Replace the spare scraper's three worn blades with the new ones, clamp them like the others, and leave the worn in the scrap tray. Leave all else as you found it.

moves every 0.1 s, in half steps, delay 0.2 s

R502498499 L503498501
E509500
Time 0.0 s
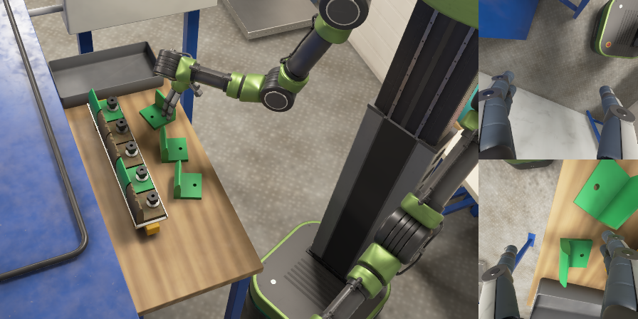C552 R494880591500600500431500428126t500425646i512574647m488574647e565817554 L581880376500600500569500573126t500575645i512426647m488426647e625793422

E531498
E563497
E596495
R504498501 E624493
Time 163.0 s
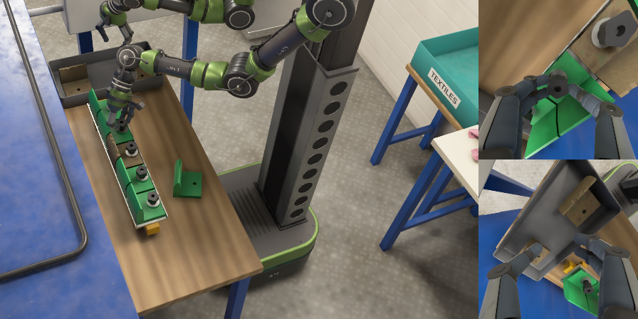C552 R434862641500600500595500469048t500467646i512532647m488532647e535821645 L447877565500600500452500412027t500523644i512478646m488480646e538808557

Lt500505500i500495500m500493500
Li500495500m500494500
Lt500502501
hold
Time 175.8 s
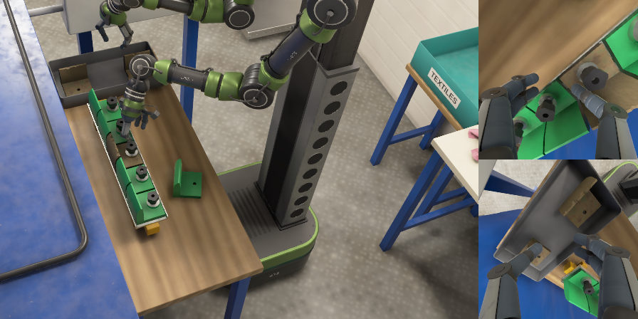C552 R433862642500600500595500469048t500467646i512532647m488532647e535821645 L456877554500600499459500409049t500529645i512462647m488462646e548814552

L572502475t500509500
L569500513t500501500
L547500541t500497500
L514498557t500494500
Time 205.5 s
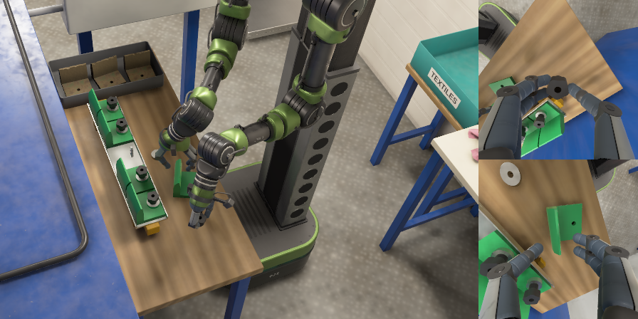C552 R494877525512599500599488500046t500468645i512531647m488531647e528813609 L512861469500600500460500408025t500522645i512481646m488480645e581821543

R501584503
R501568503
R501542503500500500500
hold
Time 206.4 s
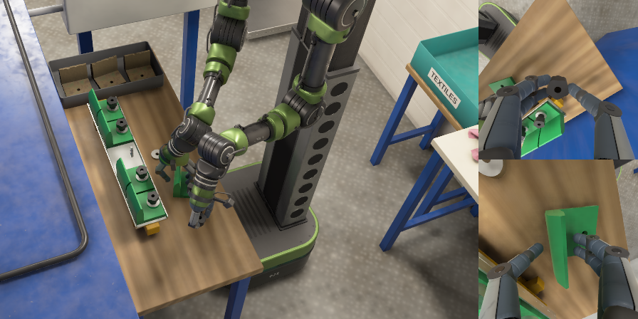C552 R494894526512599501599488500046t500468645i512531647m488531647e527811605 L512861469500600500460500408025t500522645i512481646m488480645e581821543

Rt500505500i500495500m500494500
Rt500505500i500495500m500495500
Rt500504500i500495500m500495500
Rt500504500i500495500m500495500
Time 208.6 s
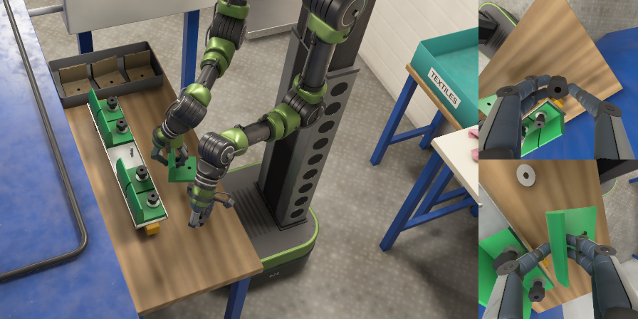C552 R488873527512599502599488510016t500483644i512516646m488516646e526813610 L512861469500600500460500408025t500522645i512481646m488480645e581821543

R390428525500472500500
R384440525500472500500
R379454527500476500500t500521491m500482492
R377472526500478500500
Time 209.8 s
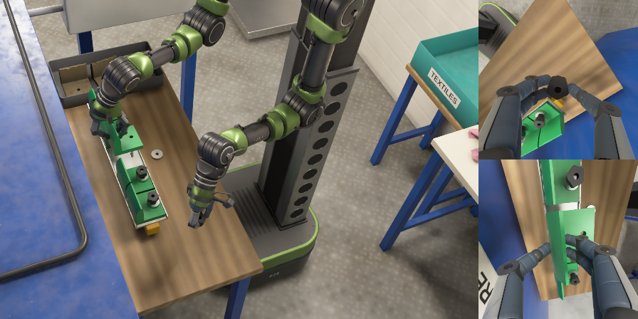C552 R445856535512599506590487541016t500483644i512516646m488516646e508807607 L512861469500600500460500408025t500522645i512481646m488480645e582821543

R502502501509502504500
R503508499518504508500
R504528500518502508500
R504544500513502506500
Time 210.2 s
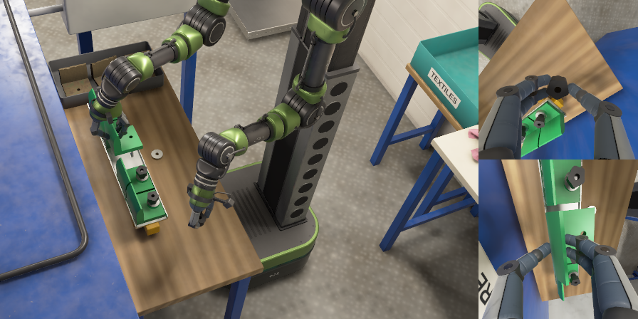C552 R445857535511599507591487541016t500483644i512516646m488516646e508807607 L512861469500600500460500408025t500522645i512481646m488480645e581821543

R504550502
R503542503
R501530503
R500522504
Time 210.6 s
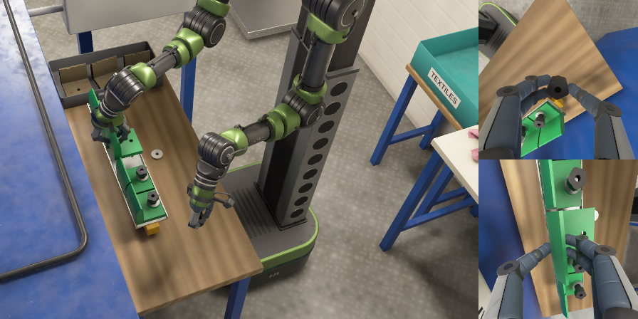C552 R445863535507599515592487538016t500483644i512516646m488516646e508806604 L512861469500600500460500408025t500522645i512481646m488480645e582821543

R501514503
R501506503
hold
Rt500520492i500481492m500481492 Lt500477491i500518493
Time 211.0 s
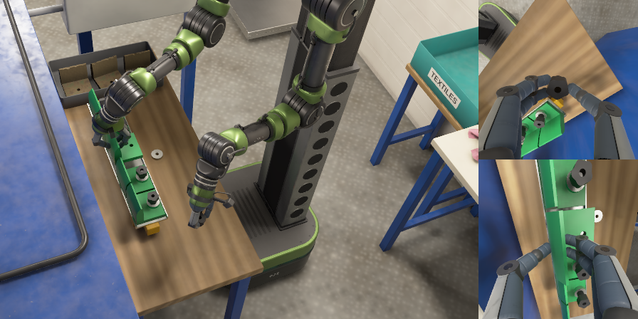C552 R445868535507599515592487538016t500483644i512516646m488516646e508806603 L512861469500600500460500408025t500522645i512481646m488480645e582821543

hold
hold
R501510503
R501526503
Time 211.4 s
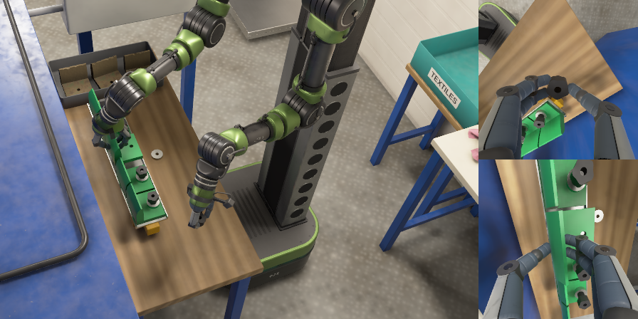C552 R445868535507599515592487538016t500482644i512515646m488515646e508806603 L512861469500600500460500408025t500522645i512481646m488480645e582821543

R501538503
R501542503
R503536503
R503528503
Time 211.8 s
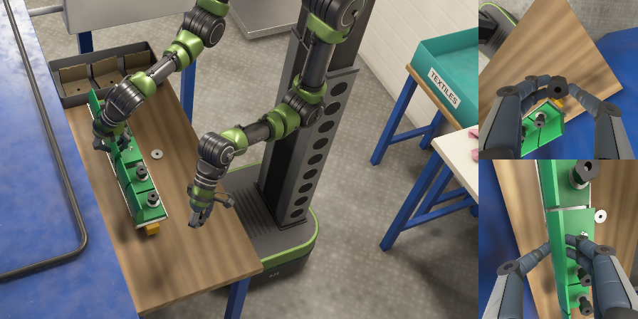C552 R445873535507599515592487538016t500482644i512515646m488515646e507805603 L512861469500600500460500408025t500522645i512481646m488480645e582821543

hold
hold
R501500503
hold
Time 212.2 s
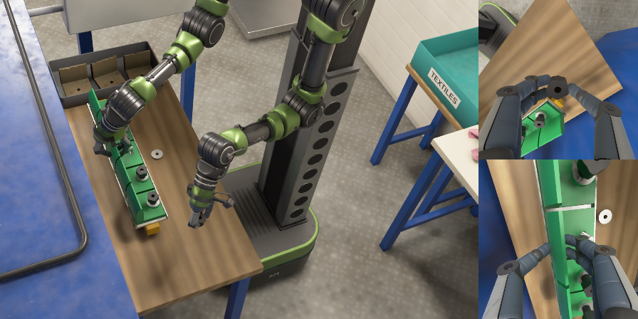C552 R445878535507599515592487538016t500482644i512515646m488515646e507805603 L512861469500600500460500408025t500522645i512481646m488480645e582821543

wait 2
Rt500510496i500490496m500490496
Rt500499500i500499500m500499500
Rt500499500i500501500m500501500
Rt500498500i500502500m500503500
Rt500497500i500503500m500504500
Rt500491501i500510500m500510500
Rt500487501i500514500m500513500
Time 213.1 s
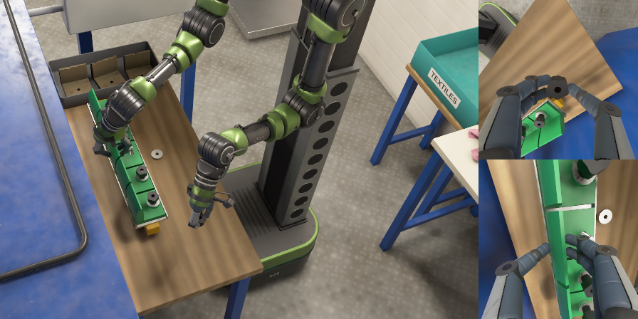C552 R445878535507599515592487538020t500480644i512518647m488518647e507805602 L512861469500600500460500408025t500522645i512481646m488480645e581821543

Rt500491501
Rt500495500
Rt500498500
hold
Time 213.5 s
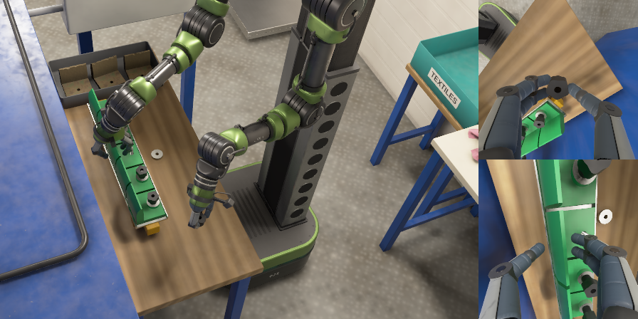C552 R445878535507599515592487538043t500469645i512530647m488529647e507805602 L512861469500600500460500408025t500522645i512481646m488480645e581821543

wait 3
R501484503
R501464503
R503436503
R506410505498506499500
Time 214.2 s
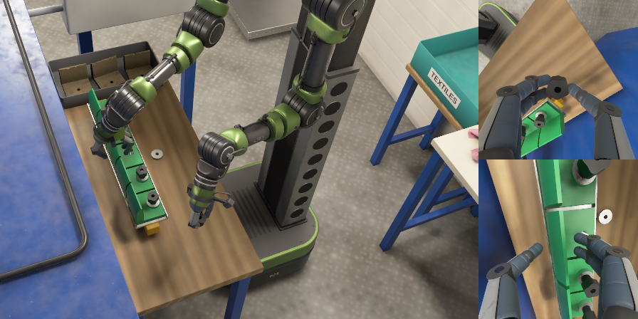C552 R445878535507599515592487538048t500467645i512532647m488532647e507805602 L512861469500600500460500408025t500522645i512481646m488480645e581821543

R529412519497518501500
R564442544495540502500
R592486563493560506500
R602522572490574507500
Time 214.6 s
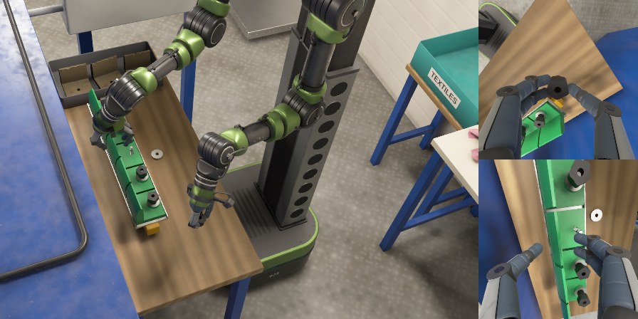C552 R446865535507599514593488535048t500467645i512532647m488532647e509806604 L512861469500600500460500408025t500522645i512481646m488480645e581821543

R598546570491582509500
R591564565491584509500
R583580559493582510500
R574596550495578511500
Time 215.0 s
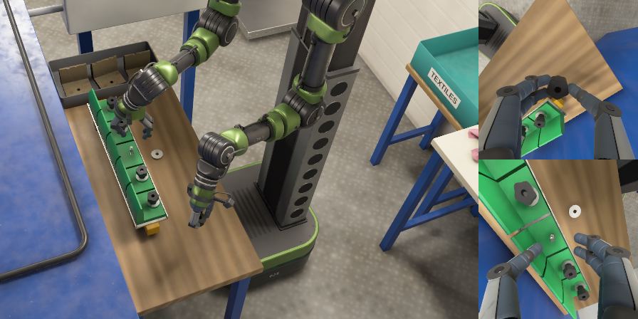C552 R462866545508600506600492499048t500467645i512532647m488532647e520814616 L512861469500600500460500408025t500522645i512481646m488480645e581821543

R556600540498564510500
R536592527499544506500
R518568514498524504500
hold
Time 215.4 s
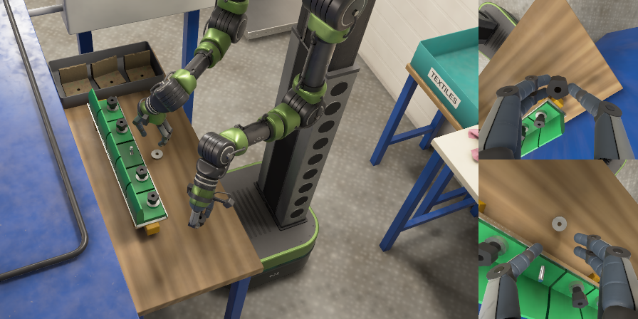C552 R474881554503600500590497456048t500467645i512532647m488532647e527817623 L512861469500600500460500408025t500522645i512481646m488480645e581821543

hold
hold
R501500503
hold
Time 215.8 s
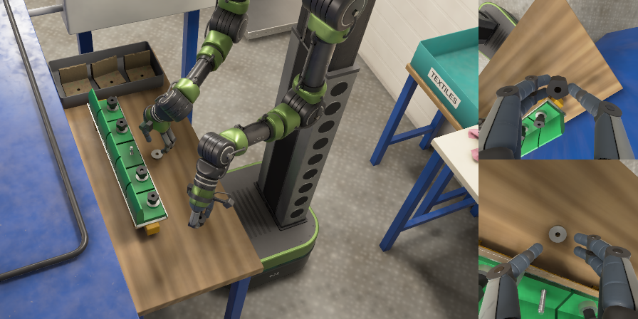C552 R476889555501600499585499447048t500467645i512532647m488532647e527817623 L512861469500600500460500408025t500522645i512481646m488480645e581821543

R501502503
R501514503
R501530503
R502550501
R500562500
R502558501
